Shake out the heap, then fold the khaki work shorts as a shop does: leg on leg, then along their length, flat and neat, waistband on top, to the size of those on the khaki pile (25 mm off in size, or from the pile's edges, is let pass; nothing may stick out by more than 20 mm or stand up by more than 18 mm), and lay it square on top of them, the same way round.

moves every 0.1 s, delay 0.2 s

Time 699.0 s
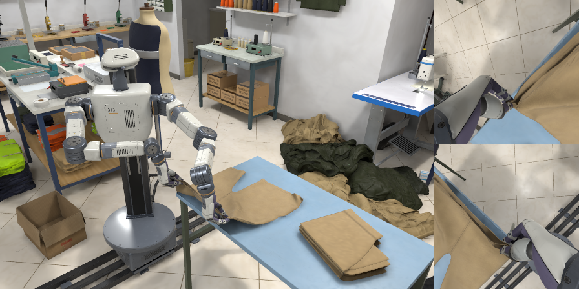C527 R455727597569559542471576441000t516541626i523553627m504549625r487547622l472549610e348676582 L507728532577562515551426543000t516458624i522447626m506449628r487453622l472451609e485678613

R494526495504499501500e494523504 L495525494498501501500
R495525496504500501500e496529507 L496524495
R496524497 L497522497498501500500
R498519499503500500500 L498518497
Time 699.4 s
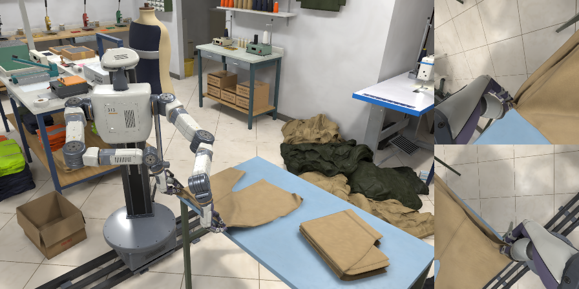C527 R454735595568558545471578444000t516541626i523553627m504549625r487547622l472549610e346682582 L505736530577563514552427544000t516458624i522447626m506449628r487453622l472451609e482682611

R498515500 L499515498499501500500
R499511500502499500500 L500511499
R499507500 L500506499
hold
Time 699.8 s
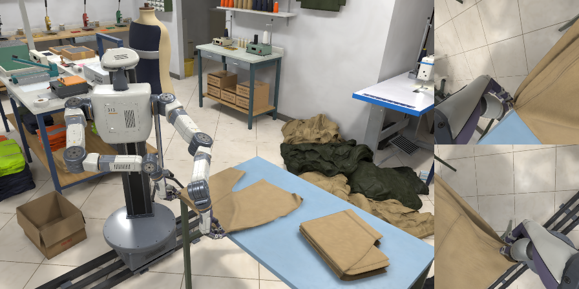C527 R452743594568556547471580448000t516541626i523553627m504549625r487547622l472549610e345689584 L504744529576563512552428545000t516458624i522447626m506449628r487453622l472451609e480685611

hold
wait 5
Lt503471485i497520491m499512492r500498500l499498501
Lt501491495i499503498m498496497r499489501l497489503
Lt499518501i499481500m498479499r498471502l498472502
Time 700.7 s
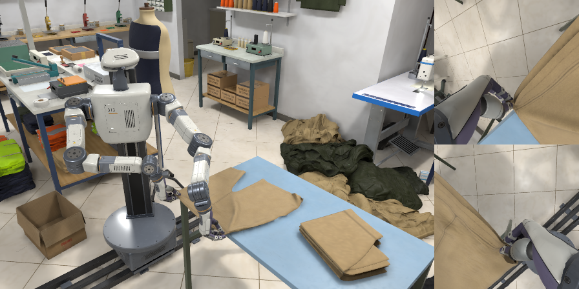C527 R452745594568556548471580448000t516541626i523553627m504549625r487547622l472549610e345690585 L504745529576563512553428545000t516458624i522447626m506449628r487453622l472451609e480686611

Lt499531502i499476500m498475499r499470501l501470500
Lt499534501i498477498m498475498r501480499l502479498
Lt500519500i499485499m499486499r502492498
Lt500506499r501495499l501496499
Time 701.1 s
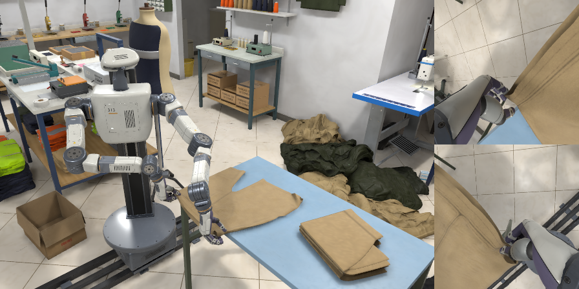C527 R452745595568556548471580448000t516541626i523553627m504549625r487547622l472549610e345690585 L504745529576563512553428545024t515471624i521433627m505432627r486429624l470427612e480686611

Lt500499500i501497500m500499500r500496499l501497499
hold
hold
hold
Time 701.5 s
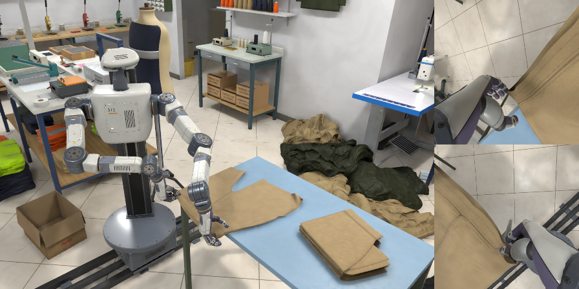C527 R452745594568556548471580448000t516541626i523553627m504549625r487547622l472549610e345690585 L504745529576563512553428545055t515488624i521418626m504418625r487418621l472416609e480686611

hold
L498495499498501502500
L496490499496501503500
L494483499493501505500
L495477501492502507500
L499469504491503510500
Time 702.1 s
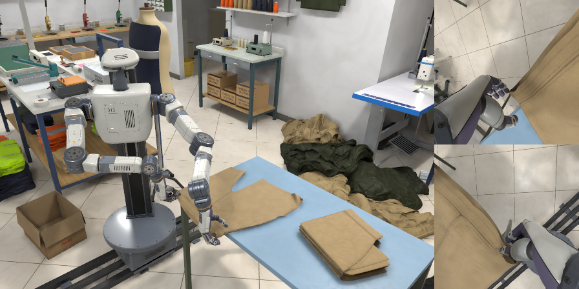C527 R452745594568556548471580448000t516541626i523553627m504549625r487547622l472549610e345690585 L503743528575566509555431547055t515488624i521418625m504418625r487418621l472416609e481686612

L504462508491505513500e532490525
L511458513492506514500
L516457517492507514500
L520463520493507514500
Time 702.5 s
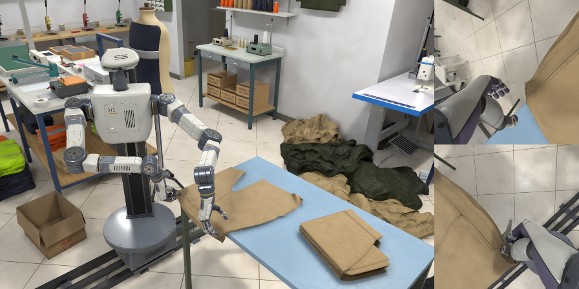C527 R452745594568556548471580448000t516541626i523553627m504549625r487547622l472549610e345690585 L502731529565576497566445551055t515488624i521418625m504418625r487418621l472416609e491684620

L523470520493506514500
L522481518492500512500
L520490516492494510500
L518497515493489508500
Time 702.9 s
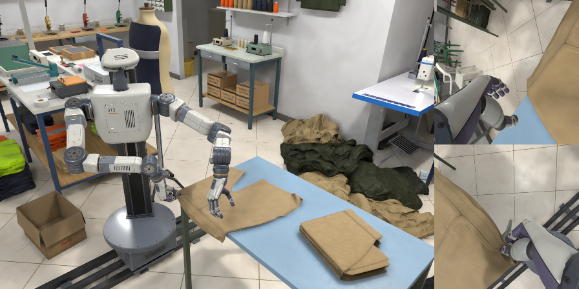C527 R452745595568556548471580448000t516541626i523553627m504549625r487547622l472549610e345690585 L508719536552584486577461550055t515488624i521418625m504418625r487418621l472416609e502681631

L518498513493486507500
L517498512492484506500
L517498512492484506500
L517498512493485506500
